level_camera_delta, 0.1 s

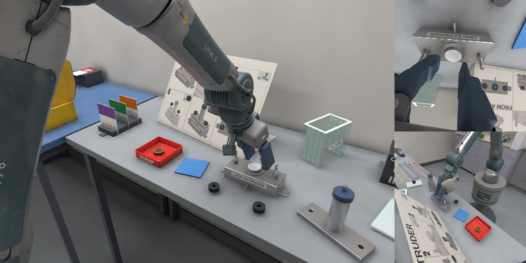R 130 399 604, 30 88 38, -66 -10 74, 43. Camera 473, -2 47 88, 100 4 0

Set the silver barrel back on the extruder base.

R507466480500502499500
